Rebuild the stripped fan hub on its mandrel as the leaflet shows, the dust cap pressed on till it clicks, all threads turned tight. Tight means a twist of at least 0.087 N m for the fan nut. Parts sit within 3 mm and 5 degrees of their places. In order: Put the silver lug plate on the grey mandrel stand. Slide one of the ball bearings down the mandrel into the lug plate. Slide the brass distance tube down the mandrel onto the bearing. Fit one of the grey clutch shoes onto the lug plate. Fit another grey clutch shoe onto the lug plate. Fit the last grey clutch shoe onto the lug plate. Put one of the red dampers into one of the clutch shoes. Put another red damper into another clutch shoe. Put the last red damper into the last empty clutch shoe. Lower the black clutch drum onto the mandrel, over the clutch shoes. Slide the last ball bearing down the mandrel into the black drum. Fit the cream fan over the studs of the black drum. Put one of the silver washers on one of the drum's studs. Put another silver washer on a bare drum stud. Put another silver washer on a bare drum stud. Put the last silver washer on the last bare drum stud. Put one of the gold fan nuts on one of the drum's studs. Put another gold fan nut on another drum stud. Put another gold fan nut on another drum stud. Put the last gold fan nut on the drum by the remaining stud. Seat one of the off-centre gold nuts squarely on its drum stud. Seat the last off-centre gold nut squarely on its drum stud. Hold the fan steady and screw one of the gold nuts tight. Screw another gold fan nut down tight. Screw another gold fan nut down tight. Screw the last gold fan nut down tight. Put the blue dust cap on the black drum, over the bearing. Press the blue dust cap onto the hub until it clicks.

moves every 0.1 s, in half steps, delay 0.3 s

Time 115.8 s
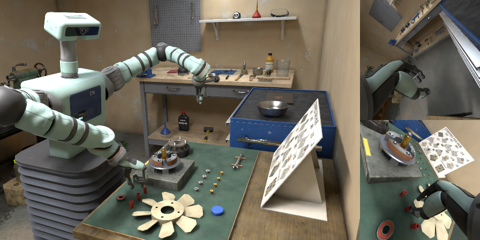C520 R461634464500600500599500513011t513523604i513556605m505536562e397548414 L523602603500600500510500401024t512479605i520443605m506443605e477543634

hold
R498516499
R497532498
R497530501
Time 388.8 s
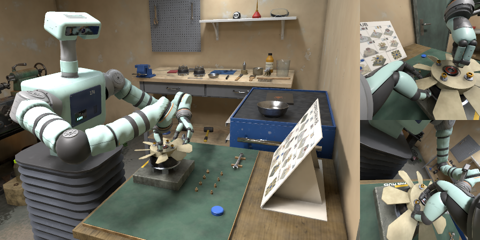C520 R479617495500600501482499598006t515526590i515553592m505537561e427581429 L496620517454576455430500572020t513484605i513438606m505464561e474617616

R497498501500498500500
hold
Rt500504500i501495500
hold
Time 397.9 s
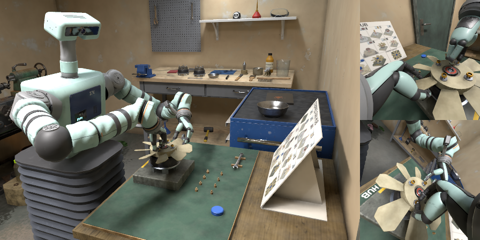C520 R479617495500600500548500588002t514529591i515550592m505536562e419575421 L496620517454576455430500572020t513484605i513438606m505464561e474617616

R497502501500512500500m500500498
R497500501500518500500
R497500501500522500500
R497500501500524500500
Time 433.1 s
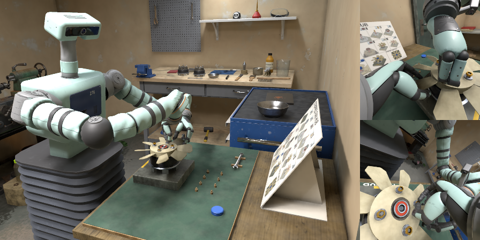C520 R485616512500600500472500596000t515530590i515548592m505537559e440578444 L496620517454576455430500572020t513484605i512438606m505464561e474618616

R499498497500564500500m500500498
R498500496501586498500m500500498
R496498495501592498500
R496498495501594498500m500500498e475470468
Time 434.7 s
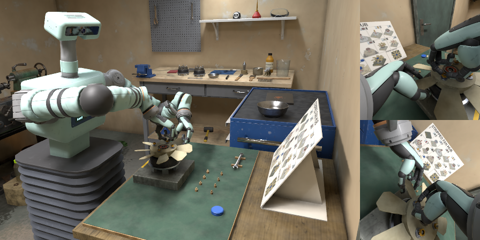C520 R485616511500600500595500469000t515530590i515548592m505537553e441555447 L496620517454576455430500572020t513484605i512438606m505464562e474617616

R496498500500484500500t500503499i501497498
R497496498500464500500t499500500i500500501
R497496498500434500500t500499500i500501500
R498498499499408502500t500498500i500502500
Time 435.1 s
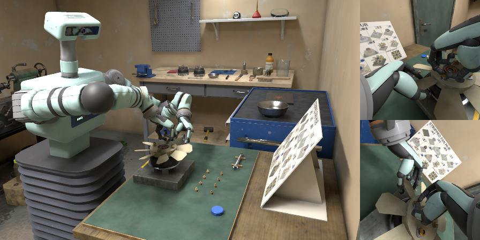C520 R485616511500600500595500469001t516529590i515548592m505537553e441554449 L496620517454576455430500572020t513484605i512438606m505464562e474617616

R498500499500396500500t500497500i499503500
R498500499502392501500t500498500
R498498499502392501500t500499500i500502500e477542472
R500496500503394499500
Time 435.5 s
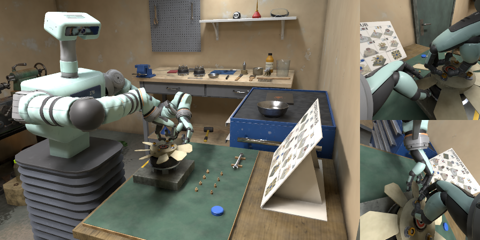C520 R485616511499600499597502525002t515528590i515550592m505537553e436562438 L496620517454576455430500572020t513484605i512439606m505464562e474617616

R502496501503394499500i500500499
R501496503502392501500
R498498503502394501500
R496498502502402501500
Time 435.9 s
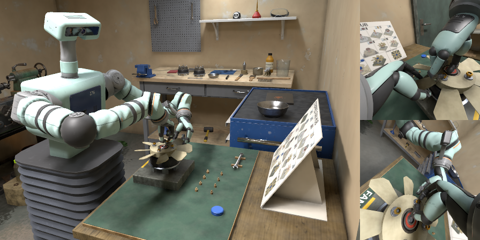C520 R485616511499600498549502587005t515527590i515552592m505537553e431571432 L496620517454576455430500572020t513484605i512439606m505464562e474618616

R496498502500438500500m500500501
R496498502500478500500i500501500m500500503
Rm500500505
R497496498t499500500m500499506
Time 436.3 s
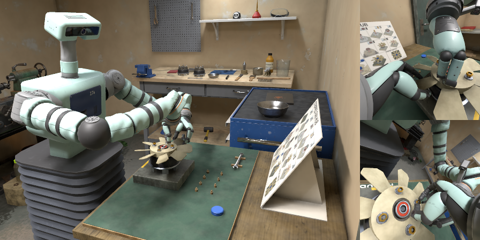C520 R485616511500600500476500597005t515527590i515552592m505537553e438577441 L496620517454576455430500572020t513484605i512439606m505464562e474618616

Rm500500505
Ri500499500m500500504
Rt500504500i501495500
hold
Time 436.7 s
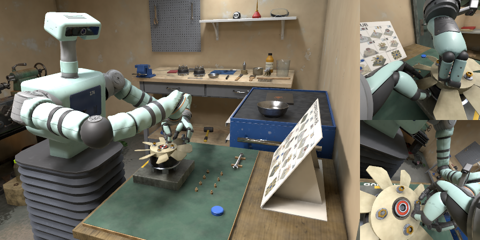C520 R485616512500600500472500596005t515527590i515553592m505536559e439577443 L496620517454576455430500572020t513484605i512439606m505464562e474618616

Ri500495500
Rt500503500i500500499
R498498499i500501499
Rt500498500i500498499
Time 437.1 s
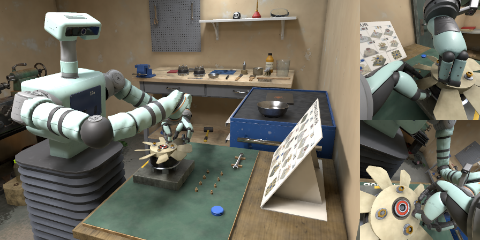C520 R485616512500600500472500596001t515530590i516550592m505537562e439577443 L496620517454576455430500572020t513484605i512439606m505464562e474618616

Rt500500499i500495499
Rt500501498i501494498m500500498
R498498499501504498500m500500497
R498498496501508498500t500504498i501494497
R498498496500530500500i501494497m500500497
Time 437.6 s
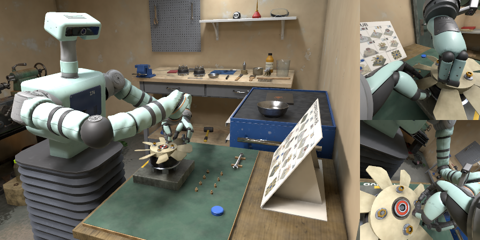C520 R485616512500600500472500596000t515530590i515549592m505537562e440577443 L496620517454576455430500572020t513484605i512439606m505464562e474618616

R498498496498564499500t501505498i501493497
R498498496500586500500m500500497
R498498496500592500500
R498498496501592498500m500500497
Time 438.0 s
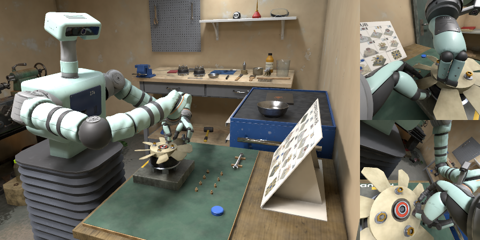C520 R485616512500600500483500599000t514530590i515549592m505537559e438577441 L496620517454576455430500572020t513484605i512438606m505464562e474618616

R498498496503592499500e484464481
R495498497503592499500
R495498497501594498500m500501498
R495498497501594498500
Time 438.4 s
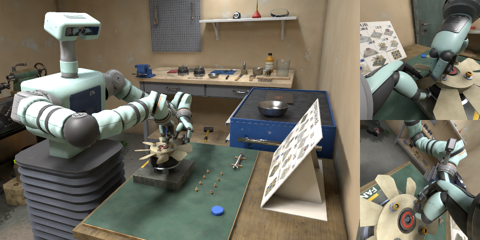C520 R486616511500600498549502587000t515530590i515549592m506537556e432570433 L496620517454576455430500572020t513483605i512438606m505464562e474618616

R497498498501592498500
R497498498501592498500
R496498500500594500500
R496498500498572499500
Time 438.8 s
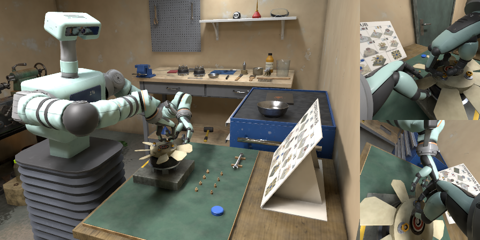C520 R485616511499600500594501535000t516530590i515549592m506538553e434563435 L496620517454576455430500572020t513483605i512438606m505464562e474617616

R496498500498534499500
hold
R497498498
hold
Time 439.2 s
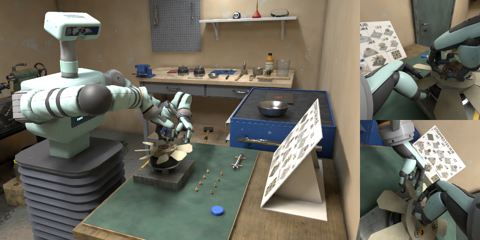C520 R485616511500600500596501471001t515530590i515548592m506538553e441553448 L496620517454576455430500572020t513484605i512438606m505464562e474617616

R496496500500492500500t500503499i501497498
R496496500500476500500t499500500i500500501
R498498499500450500500t500499500i500501500
R498498499500420500500t500498500i500502500
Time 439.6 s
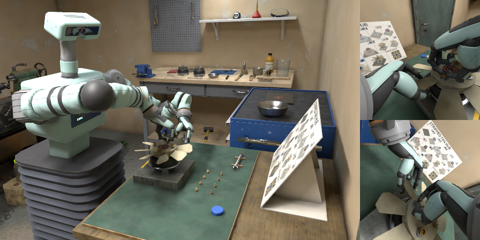C520 R485616511499600500595501468001t516530590i515548592m506538553e441552449 L496620517454576455430500572020t513484605i512438606m505464562e474617616

R497498498500400500500t500497500i499503500
R498498499501394498500t500498500
R498498499501392498500i500501500
R500498500500392500500i500501499
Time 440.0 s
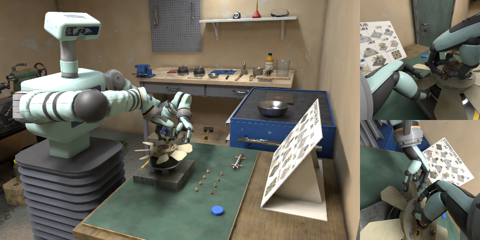C520 R485616511499600500600501505002t515529590i515550592m506538553e437559440 L496620517454576455430500572020t513484605i512438606m505464562e474617616

R502498501502394501500i500500499
R502498501502394501500
R499498502502394501500i500501500m500500501
R496498502502394501500m500499502
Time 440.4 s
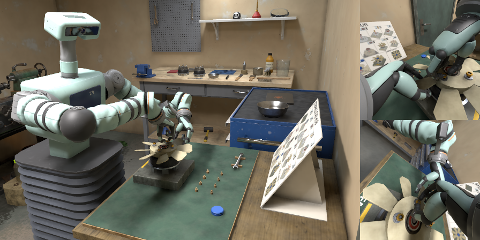C520 R485616511499600498564502576005t515527590i515552592m506538553e431567432 L496620517454576455430500572020t513484605i512439606m505464562e474617616

R496498502502416501500
R498496503502460501500m500499503
Ri500499500m500500505
Rm500500505
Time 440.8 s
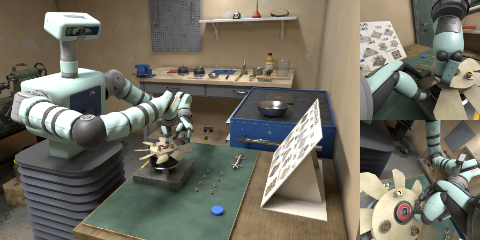C520 R485616511500600499489501599005t515527590i515553592m506538554e437575440 L496620517454576455430500572020t513484605i512439606m505464562e474617616

Rt499500500m500500505
Rt499504500i500495500m500500504
Ri501495500
Ri501495500
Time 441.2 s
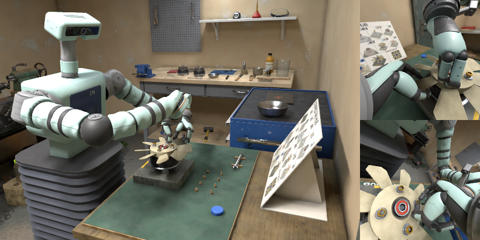C520 R485616512500600500471500596005t515527590i515552592m506537559e439576443 L496620517454576455430500572020t513484605i512439606m505464562e474617616

Rt500503500i500500499
Rt500498500i500499499
Rt501500499i501496498m500500499
Rt501501499i501495498m500500497
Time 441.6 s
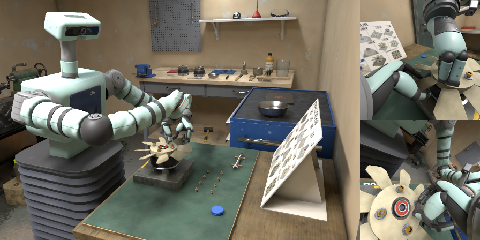C520 R485616512500600500472500596000t514530590i515549592m506537562e440576443 L496620517454576455430500572020t513484605i512438606m505464562e474617616

Rt501503499i501495498
R497498498t500503498i500494497m500500497
Rt501504498i501494497m500500497
R497498498500502500500t500505498i501493497
R497498498500508500500t501505498m500500497
R498498496500532500500
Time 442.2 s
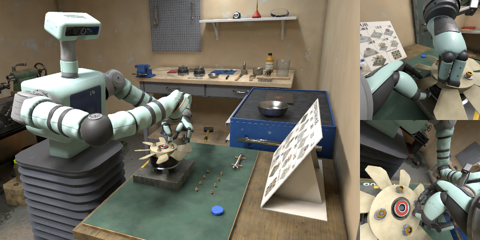C520 R485616512500600500472500596000t515530590i515549592m506537559e440576443 L496620517454576455430500572020t513484605i512438606m505464562e474617616

R498498496500564500500m500500497
R498498496501586498500
R498498496501592498500
R498498496501592498500m500501498
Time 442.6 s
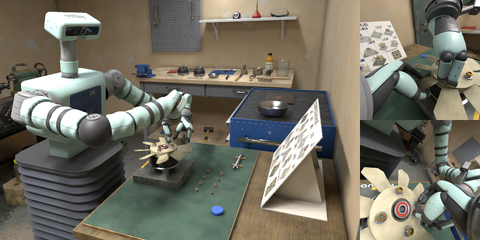C520 R485616512500600499483500599000t515530590i515548592m506537556e438576441 L496620517454576455430500572020t513484605i512438606m505464562e474617616

R495498497501592498500e486460484
R495498497503592499500
R495498497503594499500
R495498497501594498500
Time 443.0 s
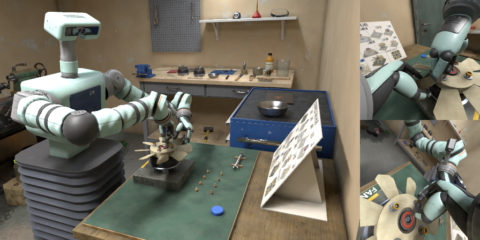C520 R486616511500600499548501588000t515530590i515549592m506537554e432569433 L496620517454576455430500572020t513484605i512438606m505464562e474617616

R497498498501592498500
R496498500500592500500
R496498500500594500500
R496496500499572497500
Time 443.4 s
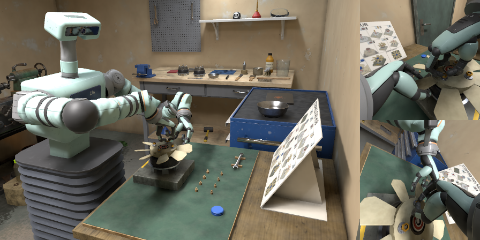C520 R485616511499600500594501535000t516530590i515549592m506538553e434561435 L496620517454576455430500572020t513484605i512438606m505464562e474617616

R496496500498534499500
hold
hold
R497498498500484500500t499504498i501495497
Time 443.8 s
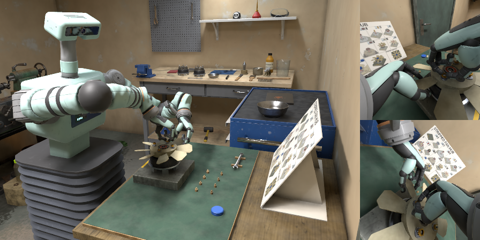C520 R485616511500600500596500471001t516530590i515548592m506538553e441552448 L496620517454576455430500572020t513484605i512438606m505464562e474617616

R497498501500464500500t500501499i501498499
R497498501500434500500t500499500i500501500
R498498499500406500500t500498500
R497498498500396500500t500497500i499502500
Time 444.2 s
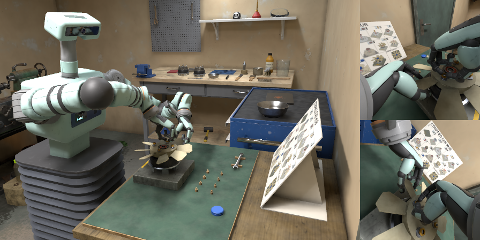C520 R485616511499600500596501472001t515530590i515548592m506538553e441552448 L496620517454576455430500572020t513484605i512438606m505464562e474617616

R497498498501392498500t500497500i499503500
R498498499503392499500t500499500
R500498500502394501500
R502498501502394501500
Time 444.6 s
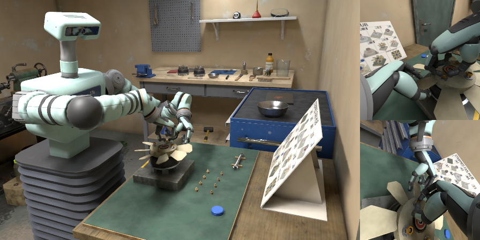C520 R485616511499600499594502534003t515528590i515550592m506538553e434561436 L496620517454576455430500572020t513484605i512439606m505464562e474617616

R501496503503392499500
R498496503503394499500
R496498502502400501500
R496498502500438500500
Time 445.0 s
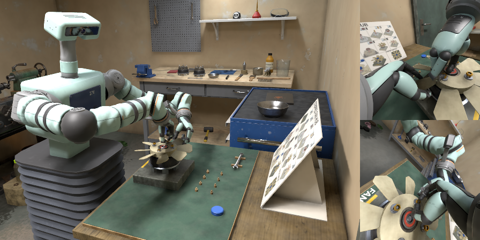C520 R485616511499600498539502592005t515527590i515552592m506538553e432569433 L496620517454576455430500572021t513484605i512439606m505464562e474617616

R498498503500478500500m500499502
Rm500499506
Rm500498506
Rt499503500i500496499m500500508
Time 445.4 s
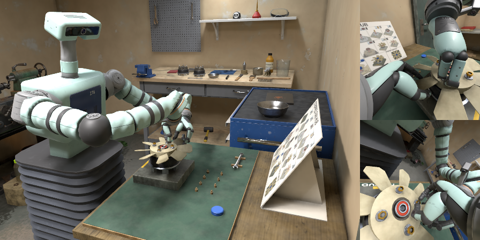C520 R485616512500600500473500596005t515527590i515552592m506538553e439575442 L496620517454576455430500572021t513484605i512439606m505464562e474617616

Rt500504500i501494499
hold
Rt500503500i501500500
Rt500500499i500498499
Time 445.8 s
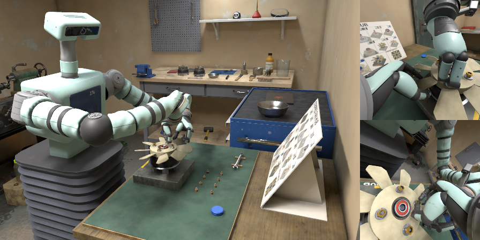C520 R485616512500600500471500596003t515528590i515552592m506536559e440575443 L496620517454576455430500572020t513484605i512439606m505464562e474617616

Rt500502498i500496497m500500498
R497498498500502500500i500496498m500500497
R497498498500506500500t500503499i501495498
R498498499500516500500i501494497m500500497
R498498496498548499500t500504499
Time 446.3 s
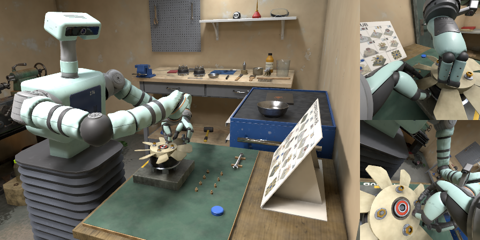C520 R485616512500600500472500596001t515530590i515549592m506537562e440575443 L496620517454576455430500572020t513484605i512439606m505464562e474617616

R498498496498578499500t500505498i501493496m500500497
R498498496501590498500
R498498496503592499500m500500497
R498498496503592499500
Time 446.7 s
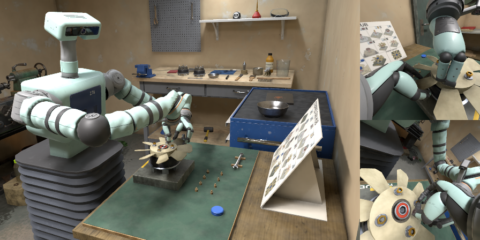C520 R485616512500600499490501599000t515530590i515549592m506537559e437574440 L496620517454576455430500572020t513484605i512438606m505464562e474617616

R497498498501592498500m500500498
R495498497501592498500m500500498
R497498498503592499500
R497498498503592499500
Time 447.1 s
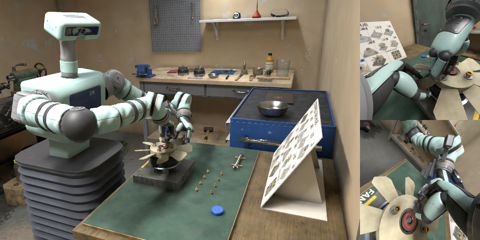C520 R485616511499600499556501583000t515530590i515549592m506537555e432566432 L496620517454576455430500572020t513484605i512438606m505464562e474617616

R497496498500592500500m500501499
R496496500498594499500
R496496500498588499500
R496496500498552499500
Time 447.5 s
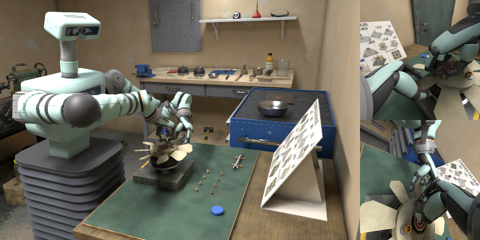C520 R485616511499600501596501526000t515530589i515549592m506537554e434558437 L496620517454576455430500572020t513484605i512438606m505464562e474617616

R496496500498518499500
R497498498
hold
R497498498500498500500t501504499i501495498
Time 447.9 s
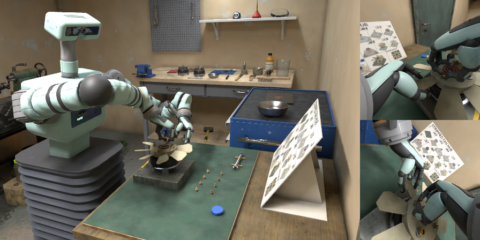C520 R485616511499600500595501469001t515530590i515549592m506538553e441549450 L496620517454576455430500572020t513484605i512438606m505464562e474617616

R498496499500484500500t500501499i500498499
R498496499500466500500t500499500i500501500
R498498499500436500500t500499500i500502500
R498498499500406500500t500498500i500503500
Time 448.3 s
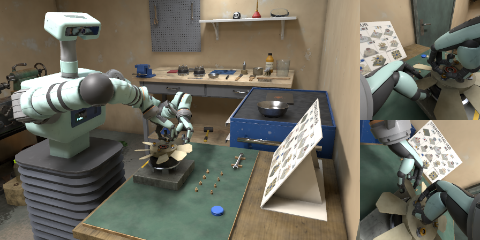C520 R485616511499600500595501468001t515530590i515548592m506538553e441549450 L496620517454576455430500572020t513484605i512438606m505464562e474617616

R497498498500394500500
R497498498501394498500i500502500
R500498500503392499500m500500501
R502496501502392501500
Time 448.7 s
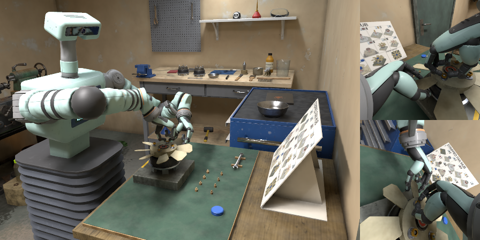C520 R485616511499600499599502515002t515529590i515550592m506538553e436557439 L496620517454576455430500572020t513484605i512438606m505464562e474617616

R502496501502394501500
R499498502502394501500m500499502
R498498503502394501500m500499503
R495498504502400501500
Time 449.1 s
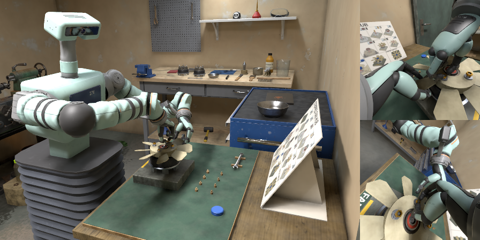C520 R485616511499600498556502583005t515528590i515552592m506538554e432564432 L496620517454576455430500572020t513484605i512439606m505464562e474617616

R496498502502438501500
R497496501500478500500t500499500m500500503
Rm500500504
Rm499500504
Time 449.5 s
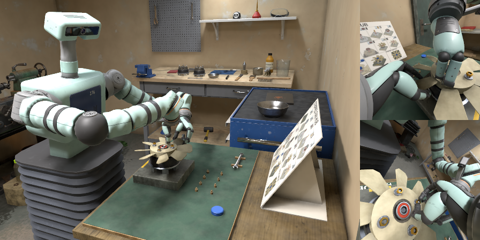C520 R485616511500600499480501598004t515527590i515552592m506537556e438573441 L496620517454576455430500572020t513484605i512439606m505464562e474617616

R497498501t500502501i500497500m499500504
Rt500504500i500495500
Rt500504500i500495500
Rt500504500i500499500
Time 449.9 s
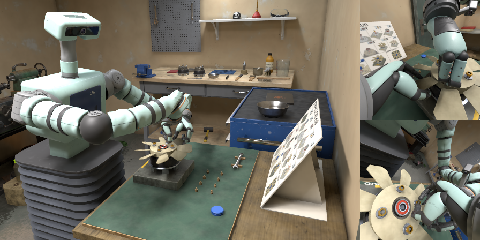C520 R485616511500600500471500596005t515527590i515552592m506537560e440574443 L496620517454576455430500572020t513484605i512439606m505464562e474617616

hold
Rt500499500i500498499
Rt500501498i501495497m500500498
Rm500500497
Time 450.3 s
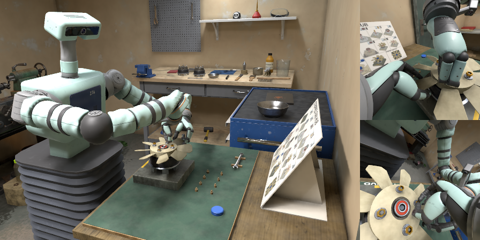C520 R485616512500600499471501596000t515530591i515549592m505537562e440574443 L496620517454576455430500572020t513484605i512439606m505464562e474617616

Rt500502499i501494498
R497498498500506500500t501503499m500500497
R498498496500518500500t501504499i501494498
R498498496500548500500t501505498i501494497m500500497
R498498496500578500500i501493496
